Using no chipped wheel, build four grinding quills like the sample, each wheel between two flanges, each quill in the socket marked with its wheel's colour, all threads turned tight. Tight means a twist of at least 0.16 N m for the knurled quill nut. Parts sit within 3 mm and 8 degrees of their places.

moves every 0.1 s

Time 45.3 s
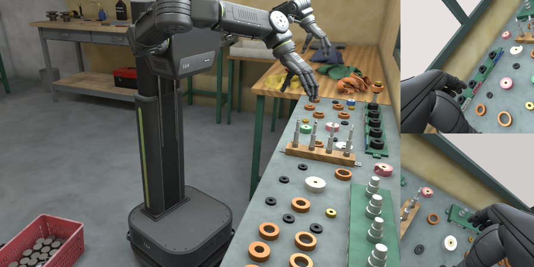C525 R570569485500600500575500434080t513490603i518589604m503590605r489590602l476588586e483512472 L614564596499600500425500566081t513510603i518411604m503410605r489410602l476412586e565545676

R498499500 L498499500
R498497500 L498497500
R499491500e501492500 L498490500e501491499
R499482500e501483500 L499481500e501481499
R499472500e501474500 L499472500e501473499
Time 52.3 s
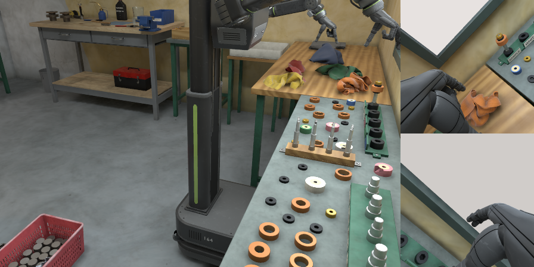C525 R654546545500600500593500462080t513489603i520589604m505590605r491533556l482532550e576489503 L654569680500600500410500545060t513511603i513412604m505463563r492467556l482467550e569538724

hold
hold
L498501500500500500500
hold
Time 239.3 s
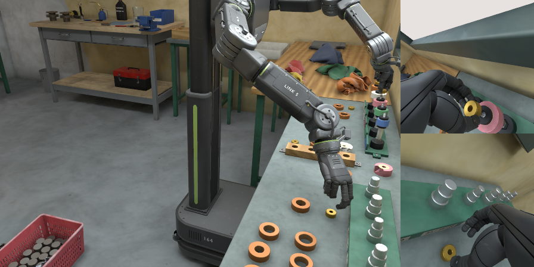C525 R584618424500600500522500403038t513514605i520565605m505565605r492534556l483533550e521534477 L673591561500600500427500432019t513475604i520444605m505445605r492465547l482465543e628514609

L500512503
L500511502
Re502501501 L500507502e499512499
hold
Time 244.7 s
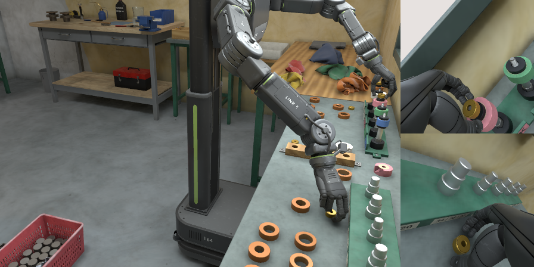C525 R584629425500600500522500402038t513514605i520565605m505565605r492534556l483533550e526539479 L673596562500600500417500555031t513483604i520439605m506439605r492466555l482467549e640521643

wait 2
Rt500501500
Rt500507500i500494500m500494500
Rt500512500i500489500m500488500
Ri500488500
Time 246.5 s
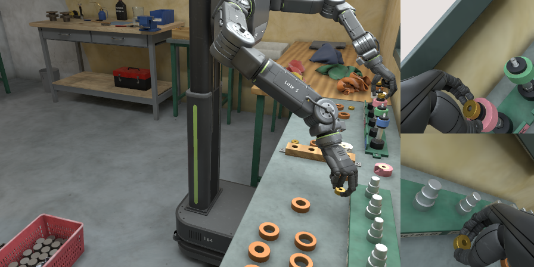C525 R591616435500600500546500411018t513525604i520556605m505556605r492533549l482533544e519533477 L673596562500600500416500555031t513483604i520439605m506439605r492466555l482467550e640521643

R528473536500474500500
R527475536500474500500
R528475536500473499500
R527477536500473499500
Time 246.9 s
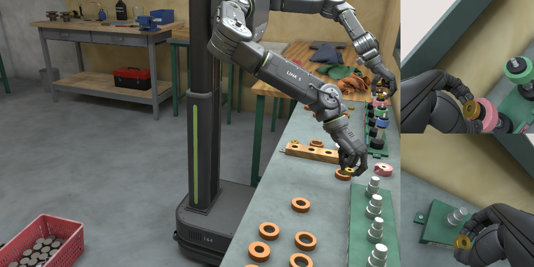C525 R600608446500600500570500428018t513525604i520556605m505556605r492533549l482533544e518530477 L673596562500600500416500555031t513483604i520439605m506439605r492466555l482467550e640521643

R528478536500473499500
R527481536500474500500
R527483536501474500500e514495498
R527485536501474500500e516496498
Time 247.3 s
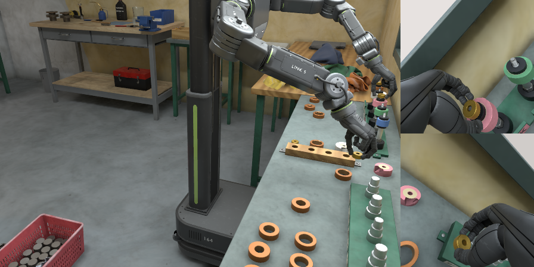C525 R609602457500600500587500451018t513525604i520556605m505556605r492533549l482533544e519529476 L673596562500600500416500555031t513483604i520439605m506439605r492466555l482467550e640521643

R528486536500474500500
R527487536500474500500
R528488537500473500500
R527488536500473500500t500515495r500501499l500501499
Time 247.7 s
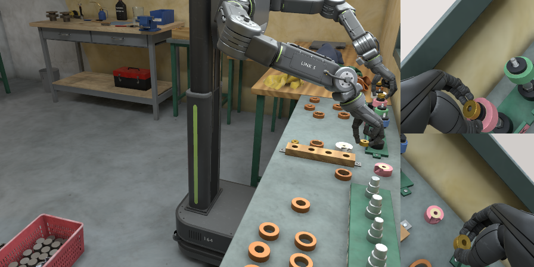C525 R617599468500600500597500478018t513525604i520556605m505556605r492533549l482533544e524528476 L673596562500600500416500555031t513483604i520439605m506439605r492466555l482467550e640521643

R528489536500473499500
R527490536500474499500
R527490536500474500500
R527490537500474500500r499501499l500501500
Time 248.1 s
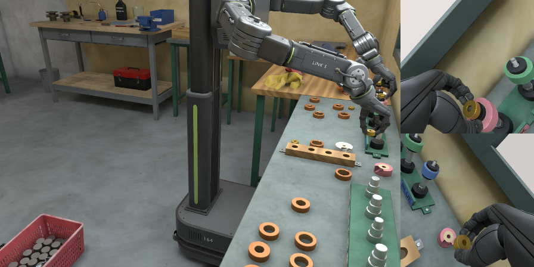C525 R626596479500600500600500506018t512525604i520556605m504556605r492534548l482534543e532529477 L673596562500600500416500555031t513483604i520439605m506439605r492466555l482467550e640521643

R527491537500473500500
R528492536500473500500
R528492536500473500500
R528493536500474500500
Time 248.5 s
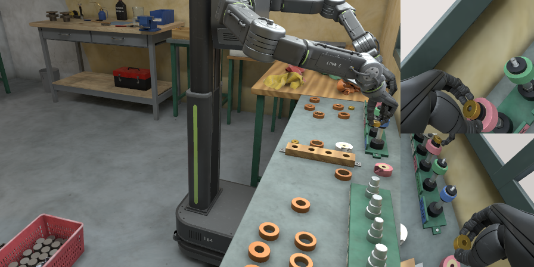C525 R635593490500600500594501535018t512525604i520556605m504556605r491535547l482535543e542531479 L673596562500600500416500555031t513483604i520439605m506439605r492466555l482467550e640521643

R527493537500474499500
R527494537500474499500e540506515
R527495537500474499500
R527495536500474499500
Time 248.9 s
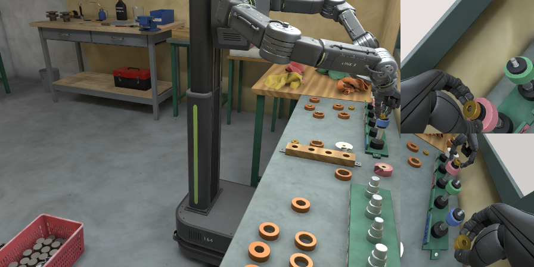C525 R643592501500600500580500560018t512525604i520556605m504556605r491535547l482535543e553533483 L673596562500600500416500555031t513483604i520439605m506439605r492466555l482467550e640521643

R527496536500474500500
R525497534500475500500
R523497531500478500500
R516497524500483500500
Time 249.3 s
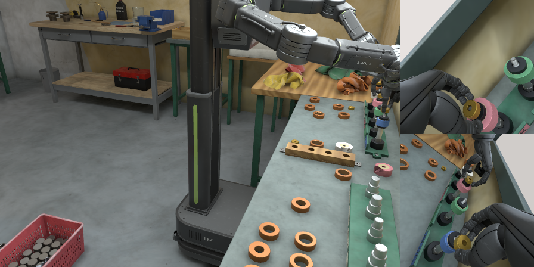C525 R652591512500600500561500579018t512525604i520556605m504556605r491535547l482535543e566535491 L673596562500600500416500555031t513483604i520439605m506439605r492466555l482467550e640521643

R509497515
R503498507
hold
hold
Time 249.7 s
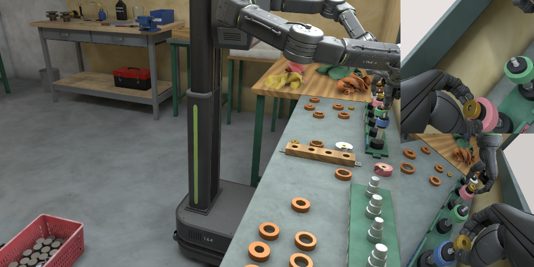C525 R654591515500600500554500584018t512525604i520556605m504556605r491535547l482535543e571535494 L673596562500600500416501555031t513483604i520439605m506439605r492466555l482467550e640521643

hold
hold
hold
Ri499491497m501492498r500501500
R498500500
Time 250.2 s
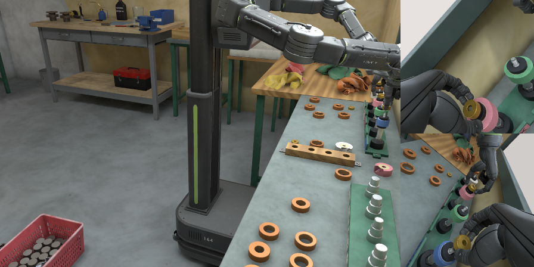C525 R654591515500600500554500584018t512525604i520555605m505556605r491535547l482535543e571535494 L673596562500600500416500555031t513483604i520439605m506439605r492466555l482467550e640521643

hold
hold
hold
hold
R499503500
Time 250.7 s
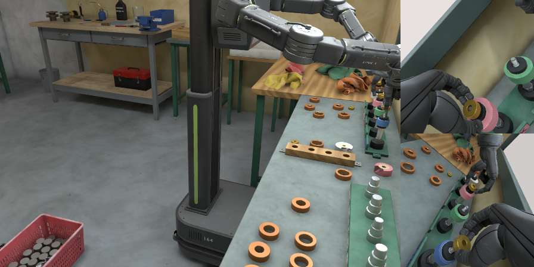C525 R654591515500600500554500584018t512524604i520555605m506556605r491536547l482535543e570536494 L673596562500600500416500555031t513483604i520439605m506439605r492466555l482467550e640521643

R498506499
R498509499
R498509499
R499510500t503516495m499492497
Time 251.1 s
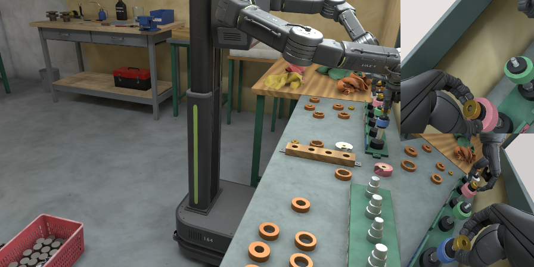C525 R654594515500600500554500584018t512524604i520555605m506556605r491536547l482535543e571537494 L673596562500600500416500555031t513483604i520439605m506439605r492466555l482467550e640521643

R499509501
R499506502500503499500
R499503502500507499500
R499500501500515499500e491496492
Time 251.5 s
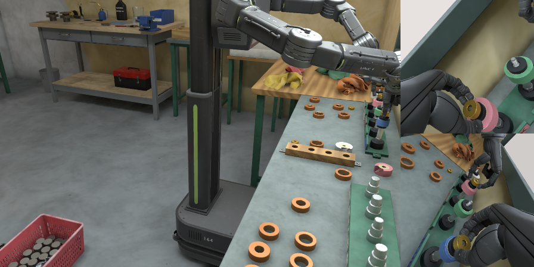C525 R654596515500600500557500582018t513524604i520555605m505555605r491536547l482535543e570538494 L673596562500600500416500555031t513483604i520439605m506439605r492466555l482467550e640521643

R498500501499525500500
R499500501499538500500
R498500501500549500500
R498500502500556499500
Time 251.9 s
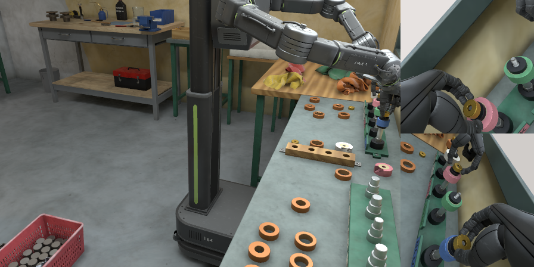C525 R654596514499600498585502552018t513524604i520555605m505555605r491536547l482535543e565535490 L673596562500600500416501555031t513483604i520439605m506439605r492466555l482467550e640521643

R498500503501559499500e491494493
R499500503501562498500
R500500502501567498500
R501500501500571498500e518514515
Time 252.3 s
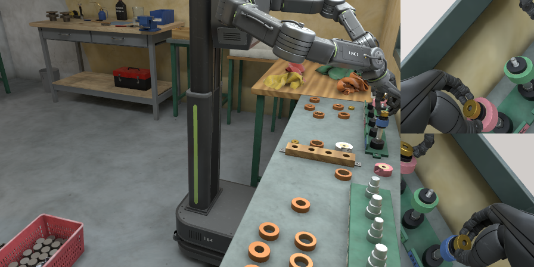C525 R653596515498600500599502488018t512524604i520555605m505555605r491536547l482535543e563534488 L673596562500600500416500555031t513483604i520439605m506439605r492466555l482467550e640521643

R502499501500574498500e530510523
R501500501499576498500e542497530
R501501502499576499500e555474539
R500501502498575500500e565448552
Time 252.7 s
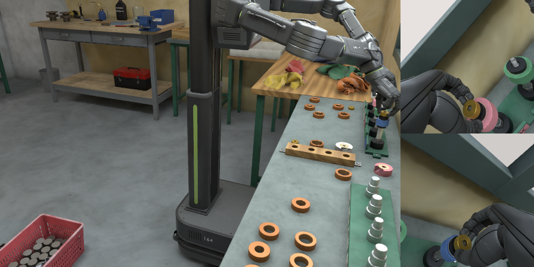C525 R654597516500600502560502420018t512524604i520555604m505556605r491536547l482535543e573533496 L673596562500600500416501555031t513483604i520439605m506439605r492466555l482467550e640521643

R499501500498575501500e568441566
R499498498497570501500e558449572 Le500502498
R500496497497550500500
Re520486534
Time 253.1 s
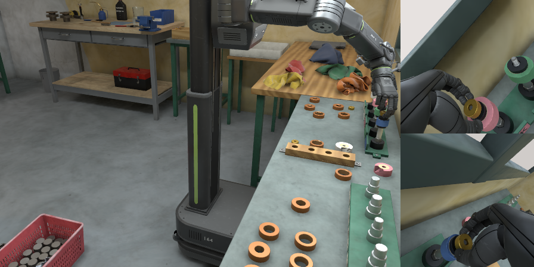C525 R654597515500600500497500400018t512525604i520555605m505556605r491536547l482535543e591517514 L673596562500600500416500555031t513483604i520439605m506439605r492466555l482467550e640521643

hold
R499497499499504500500
hold
hold
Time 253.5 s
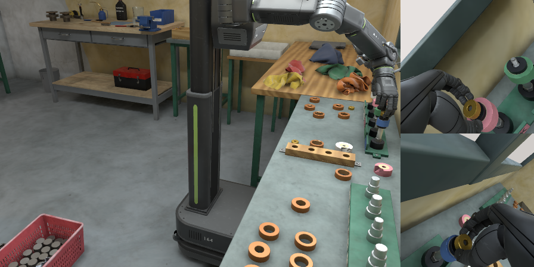C525 R654597515500600499491499400018t512525604i520555605m505556605r491536547l482535543e593516518 L673596562500600500416501555031t513483604i520439605m506439605r492466555l482467550e640521643

hold
R499498501500499500500t502510498i499494499m500494498
R498498501501496500500t501502500i500499500m500499500
R498498501501484499500t500499500i500501500m500501500
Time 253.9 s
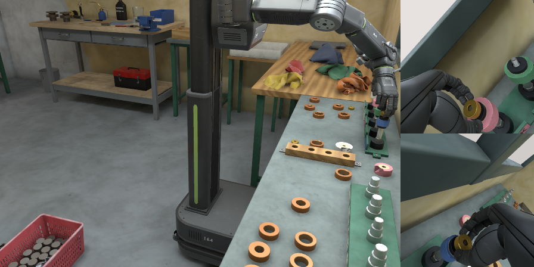C525 R654597515500600500493500400020t512524604i521556605m505557606r491536547l482535543e593516518 L673596562500600500416500555031t513483604i520439605m506439605r492466555l482467550e640521643

R498498501500469500500t500499500i500502500m500502500
R498499500500452500500t500498500i500502500m500502500
R498499501500440500500t500498500i500502500m500503500e470492458
R498500501500433500500t500497500i500503500m500503500e462505450
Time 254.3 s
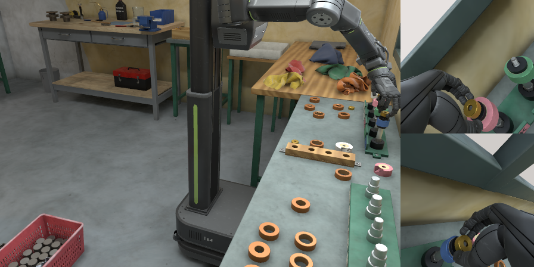C525 R654596515500600500542500409025t512521604i521558605m505559606r491536547l482535543e588511510 L673596562500600500416501555031t513483604i520439605m506439605r492466555l482467550e640521643

R498499501500429500500i500501500e456514448
R498499500500428500500t500497500i500501500r500500501l500500501 L499500500500499500500
R498498500500428499500i500501500r500497503l501498502e460510463 L499500500500496500500
R498498501501431499500r500498505l500499504e468510473 L499499501500484500500
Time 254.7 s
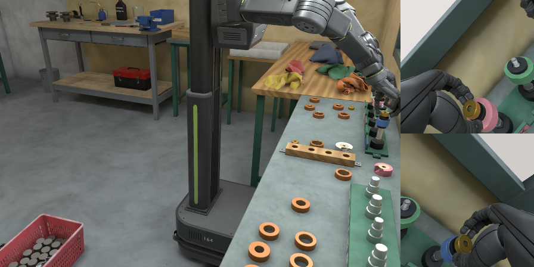C525 R654597515498600500594501465029t512518604i521560605m505561606r492534549l482534545e575514495 L673596562500600500415500553031t513483604i520439605m506439605r492466555l482467550e640521643

R498499500501435499500r500499503l500499503 L499499501500470500500
R499498499501443498500i499501500r500500502e486509490 L499500501500455500500
R501497498500450497500r500500502l500500501 L499500500500444500500
R502498499500452497500l500500501e490539495 L499500501501442500500e488506451
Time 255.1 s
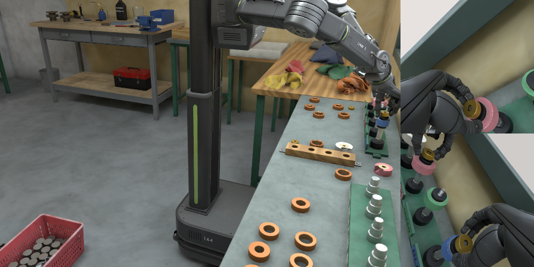C525 R654597515498600499597502526030t512518604i520561605m505561606r492534553l482533547e569516490 L673597562500600499400500509031t513483604i520439605m506439605r492466555l482467550e639524636

R502498499501450498500r500500502e493551500 L498500500501443500500e483497445
R500499499501445499500r500500502l501500501 L497500501501444500500e479490441
R498499500501438499500l501500501 L498500502501440500500e470486431
R498498503502442499500l501500501 L499498501501446500500e466488436
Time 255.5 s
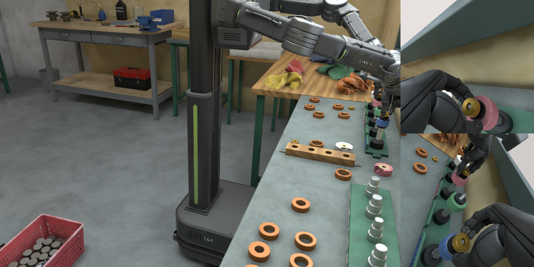C525 R654597514499600498566502575030t512518604i520561605m505561606r492533555l482533548e569530491 L673598562499600500414499449031t513483604i520439605m506439605r492466555l482467550e634522619

R498498504502459498500r500500501l500500501 L499496500500462499500
Rl500500501
hold
R498499502500497500500
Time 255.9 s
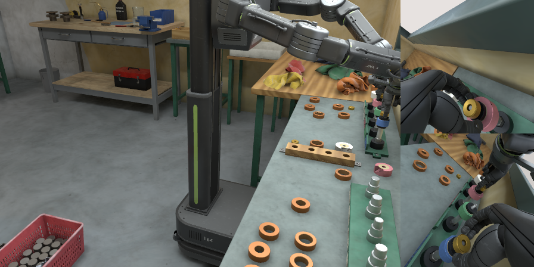C525 R654596515501600500543500590030t512518604i520561605m505561606r492533555l482533549e574534497 L673597561500600500429500429031t513483604i520439605m506439605r492466555l482467550e628519608

R499499502
hold
hold
hold
Rt500505500i500496500m500494499 Lt500495500i500505500m500505500
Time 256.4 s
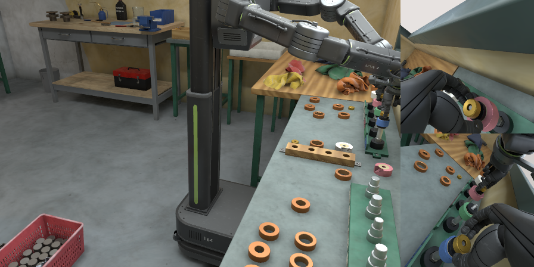C525 R654596515500600500543500591030t512518604i520561605m505561606r492533555l482533549e575534497 L673597561500600500429500429031t513483604i520439605m506439605r492466555l482467550e628520607

R499499501499501500500
Ri500496500m500494500 L500499502500501500500i500505500m500505500
R499499502499503500500t500501500m500499500 L500499502500503500500t500496500i500501500m500503500
R499499502500515500500t501512497i500495499m500495498r500500499 L499500502500515500500t500492498i500505498m499504498e508498511
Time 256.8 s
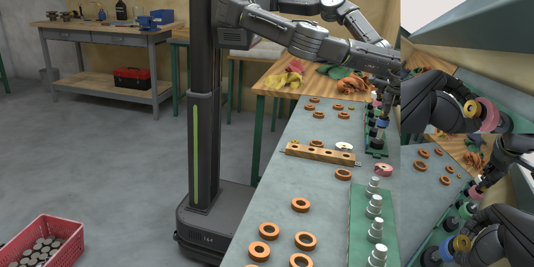C525 R654596515500600500544500590022t512522605i520557605m505556606r492533555l482533549e575534497 L673597561500600500429500430022t513478604i520443606m506444605r492466555l482467550e628519608

R499499502500529500500t502520493i499492497m500492496r500500497l500500498 L499499502500530500500t502479493i499512496m499509496r500500498l500500498e516493525
R499499501500545500500t502519494i499492498l501500498 L499499501500547500500t503471487i498517494m499514493l501500498
R499499502500555499500t503518494i499491498m500491497 L499498501499559500500t503474489i498516495m500512495r500500497
R498499503500558499500t503518493i499490497m500491496r500500498l501501498 L499498501499564500500i498517494m500512495l501500498e526503560
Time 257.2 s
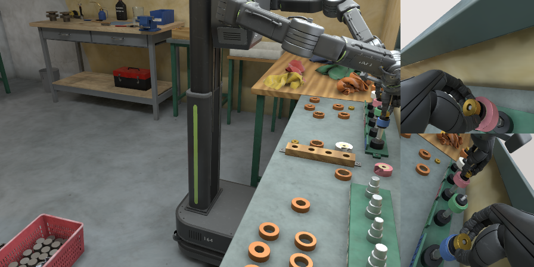C525 R654597514499600498575502566018t512525604i520556605m505555604r492533553l482533548e568530491 L673597561500600501407500464018t513475604i520444605m505446604r492466553l483467548e633516617

R498499504501557499500t503521492i498489497m500490496r500500498e494471492 L499497501499564500500t502477491i498516495m500511496r500500498e524512565
R498499504502557499500r500500498l500500498e496487496 L499497501499565500500t501480492i498513496m499509496r500500498l500500498
R499499503502560498500t503520493i498491497r500500498l500500498e501502501 L500497501499567499500t500483494i497512497m499508497r500500498l500500498
R500498502501564497500t503519493r500500498 L499498501499567499500t500486496i498510498m500506499r500500498
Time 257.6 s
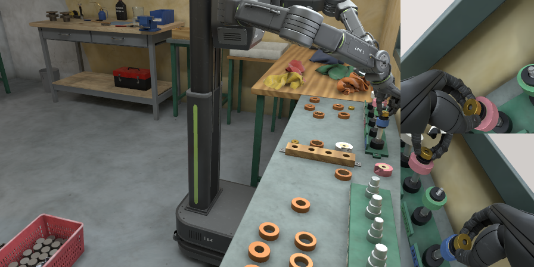C525 R654597515497600499599503510018t512525604i520556605m505555604r492533551l482534545e566523488 L673597561499600501406499534018t514476604i521444605m505446604r492466551l483467546e639518636

R501498501500566497500t504518494i499492498m499491497r500500498l500500498 L498498502499565500500t500489497i498508498m500504499r500500498l500500498
R501498501499567497500t504517494m499492497r500501498e527513521 L499498502499560500500t499491498i499507498m500503499r500500498l500499498e503500519
R501498501499568498500l500501499e535507528 L501498502498553500500t499494498i499506498m500502499
R500498501499565499500t503516495i499492498l500501499e541495534 L502498501498549499500t500496499r499499499e500531516
